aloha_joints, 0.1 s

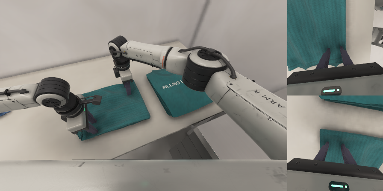R joints 83 -14 -94 43 -93 83 -53, 521 92 821, 1 0 -100, -93 -36 -1, 50. L joints 73 63 -90 136 74 -85 5, 304 227 822, 0 0 -100, -93 -36 0, 40. Torso joints 331. Base. Head 0 54. Camera 142 0 1290, 58 0 -81, 0 -100 0
[1.280, 1.103, -1.570, 2.379, 1.289, -1.486, 0.086, 0.31, 1.443, -0.240, -1.642, 0.757, -1.631, 1.450, -0.933, 0.39, 0.331, 0.000, 0.000, 0.000, -0.002, 0.950]

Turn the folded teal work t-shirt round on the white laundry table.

[1.285, 1.104, -1.566, 2.382, 1.296, -1.491, 0.087, 0.43, 1.447, -0.236, -1.640, 0.760, -1.629, 1.453, -0.935, 0.44, 0.331, 0.000, 0.000, 0.000, 0.001, 0.950]
